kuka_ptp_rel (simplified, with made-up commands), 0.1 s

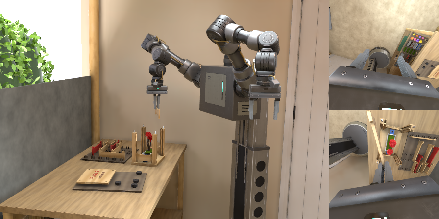R joints 128 29 -111 133 -66 23 117, 397 -187 312, 0 0 -100, 97 -25 0, 5. L joints 133 12 86 112 65 36 19, 280 611 383, -1 0 -100, 89 -46 -1, 80. Torso joints 777. Base. Camera 1182 1769 618, -39 -91 -15, -92 39 2

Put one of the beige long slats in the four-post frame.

R: PTP_REL {A1 -1.29, A2 -0.70, A3 -0.06, A4 1.13, A5 0.35, A6 -1.92, A7 5.60}
R: GRIP(0.1)
L: PTP_REL {A1 0.02, A2 0.04, A3 -0.03, A4 0.00, A5 0.00, A6 0.00, A7 -0.05}
